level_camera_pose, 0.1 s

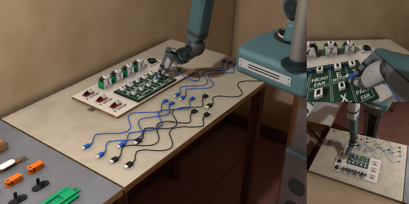R 23 830 1720, -50 86 -5, -15 -3 99, 1, tips 18 35 125, 16 57 126, 6 45 63. Base. Camera 867, 0 49 87, 100 1 0
R506707680450586495485497599001t500500500i500500500m500500500 B500500500

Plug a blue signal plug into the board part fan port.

R506705680453588494481496598000t498512496i502489496
